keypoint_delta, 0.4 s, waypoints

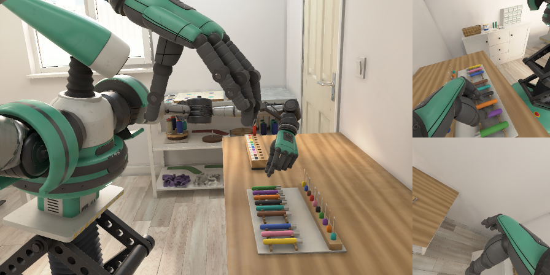R -13 87 410, 0 100 0, 97 0 -26, 96, tips 15 -12 123, 21 106 124, 4 106 125, -13 107 122, -28 104 102. L 173 427 1063, -44 90 -5, -1 5 100, 9, tips 15 -30 124, 15 -64 126, 7 -44 74, -10 -40 66, -21 -39 59. Base. Camera 522, -1 28 96, 100 5 0

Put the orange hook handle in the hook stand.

R500500500 L505540469490494499488491490t500501500i500500500m500500500r500500500l500500500 B500500500
